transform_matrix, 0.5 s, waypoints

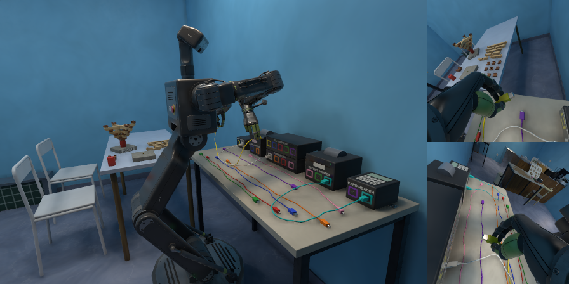R 375 -26 171, 13 -12 -98, -44 -90 5, 9, tips 15 35 124, 23 60 126, 6 57 125, -10 43 56, -22 42 51. L 336 381 185, 12 14 -98, 57 -82 -5, 9, tips 16 -33 125, 24 -58 126, 6 -54 126, -10 -43 56, -22 -42 51. Base. Camera -278 -1049 444, 35 91 -24, 93 -37 -5
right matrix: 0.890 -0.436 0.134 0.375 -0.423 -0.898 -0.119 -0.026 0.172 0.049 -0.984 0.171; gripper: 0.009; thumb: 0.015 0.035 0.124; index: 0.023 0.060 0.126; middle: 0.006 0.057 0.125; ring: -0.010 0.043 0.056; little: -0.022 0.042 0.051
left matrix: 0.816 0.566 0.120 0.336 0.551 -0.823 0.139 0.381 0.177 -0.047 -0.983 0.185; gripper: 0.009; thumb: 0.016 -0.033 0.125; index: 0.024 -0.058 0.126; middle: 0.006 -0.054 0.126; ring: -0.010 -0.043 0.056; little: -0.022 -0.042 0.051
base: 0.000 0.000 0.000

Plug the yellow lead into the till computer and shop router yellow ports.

right matrix: 0.964 -0.216 0.158 0.405 -0.204 -0.975 -0.093 0.014 0.174 0.057 -0.983 0.122; gripper: 0.000; thumb: 0.018 0.059 0.114; index: 0.021 0.046 0.120; middle: 0.005 0.047 0.119; little: -0.021 0.042 0.051
left matrix: 0.945 0.290 0.150 0.345 0.276 -0.955 0.106 0.384 0.174 -0.059 -0.983 0.185; gripper: 0.000; thumb: 0.018 -0.059 0.115; index: 0.021 -0.046 0.121; middle: 0.006 -0.042 0.120; ring: -0.010 -0.042 0.056; little: -0.021 -0.041 0.052
base: 0.000 0.000 0.001
